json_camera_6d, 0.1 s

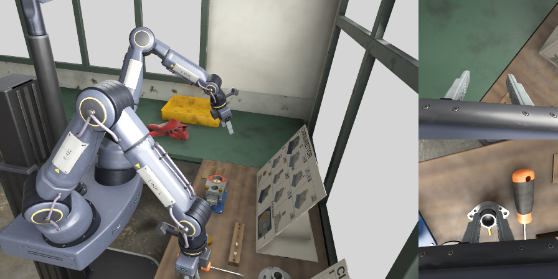R -48 369 776, -5 86 51, 32 -47 82, 25. L 80 -53 1294, 30 75 59, 37 48 -79, 63. Base. Camera 757, 5 -86 -50
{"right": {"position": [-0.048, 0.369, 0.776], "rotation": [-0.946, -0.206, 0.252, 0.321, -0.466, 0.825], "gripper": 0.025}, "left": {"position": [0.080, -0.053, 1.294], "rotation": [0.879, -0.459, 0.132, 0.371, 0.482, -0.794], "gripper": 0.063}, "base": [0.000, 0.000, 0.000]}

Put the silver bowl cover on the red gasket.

{"right": {"position": [-0.041, 0.330, 0.777], "rotation": [-0.981, -0.141, 0.134, 0.186, -0.489, 0.852], "gripper": 0.000}, "left": {"position": [0.080, -0.053, 1.294], "rotation": [0.878, -0.459, 0.132, 0.371, 0.482, -0.794], "gripper": 0.063}, "base": [0.000, 0.000, 0.000]}
